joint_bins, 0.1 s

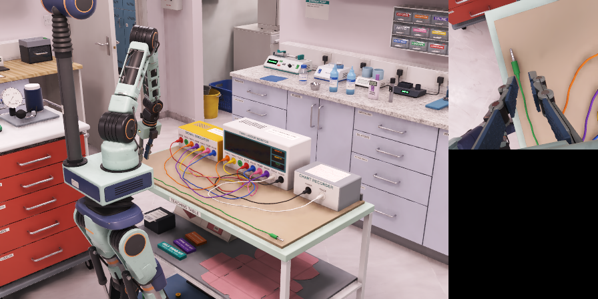R joints -25 35 12 122 38 15 -91, 355 328 92, 0 34 -94, 100 -1 0, 23. Torso joints 431. Base. Camera -983 -1633 1036, 64 68 -36, 73 -69 0

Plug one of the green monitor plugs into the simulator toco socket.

126 134 131 126 129 122 129 42 128 128 128 128
